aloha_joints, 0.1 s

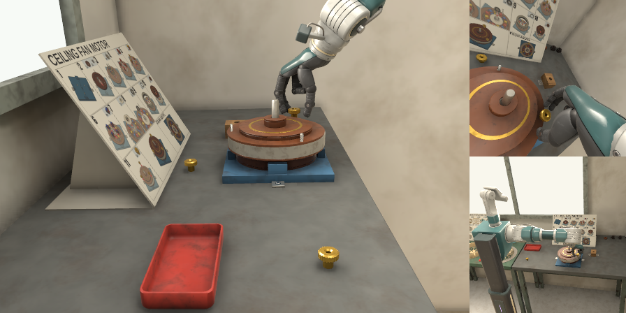R joints 56 96 -92 116 -150 51 -83, 379 -481 98, 0 1 -100, 72 -70 0, 44, tips 15 18 124, 23 76 125, 6 76 125, -10 41 66, -22 39 59. Torso joints 768. Base. Camera 457 462 332, 6 -94 -34, -100 -5 -4
[0.970, 1.681, -1.608, 2.026, -2.625, 0.884, -1.451, 0.45, 0.015, 0.018, 0.124, 0.023, 0.076, 0.125, 0.006, 0.076, 0.125, -0.010, 0.041, 0.066, -0.022, 0.039, 0.059, 0.768, 0.000, 0.000, 0.000]

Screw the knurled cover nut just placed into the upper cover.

[0.971, 1.678, -1.605, 2.018, -2.619, 0.883, -1.459, 0.40, 0.015, 0.023, 0.124, 0.023, 0.072, 0.125, 0.006, 0.071, 0.125, -0.010, 0.041, 0.066, -0.021, 0.039, 0.059, 0.768, 0.000, 0.000, 0.000]
